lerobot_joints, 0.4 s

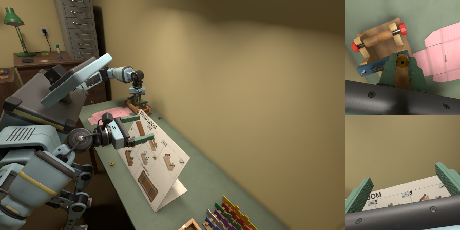R joints 34 95 34 133 65 -38 -130, 505 -313 383, 94 35 -7, 35 -94 -3, 110. L joints 136 59 -90 100 -82 99 -53, 521 340 117, 0 -1 -100, -100 9 0, 21. Torso joints 299. Base. Camera 459 -808 770, 25 80 -55, 97 -23 11
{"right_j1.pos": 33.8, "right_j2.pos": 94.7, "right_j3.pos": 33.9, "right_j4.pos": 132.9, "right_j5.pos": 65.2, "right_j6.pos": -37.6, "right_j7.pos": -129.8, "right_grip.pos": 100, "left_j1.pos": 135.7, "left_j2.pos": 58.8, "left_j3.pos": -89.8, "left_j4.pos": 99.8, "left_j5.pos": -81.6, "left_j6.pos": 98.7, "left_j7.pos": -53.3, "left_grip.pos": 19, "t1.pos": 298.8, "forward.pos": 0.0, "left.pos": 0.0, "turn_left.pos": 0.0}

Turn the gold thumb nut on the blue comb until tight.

{"right_j1.pos": 33.7, "right_j2.pos": 94.6, "right_j3.pos": 33.8, "right_j4.pos": 132.9, "right_j5.pos": 65.0, "right_j6.pos": -37.6, "right_j7.pos": -129.7, "right_grip.pos": 100, "left_j1.pos": 135.8, "left_j2.pos": 58.8, "left_j3.pos": -90.2, "left_j4.pos": 99.5, "left_j5.pos": -81.4, "left_j6.pos": 98.6, "left_j7.pos": -67.3, "left_grip.pos": 10, "t1.pos": 299.8, "forward.pos": -0.1, "left.pos": -0.2, "turn_left.pos": 0.0}
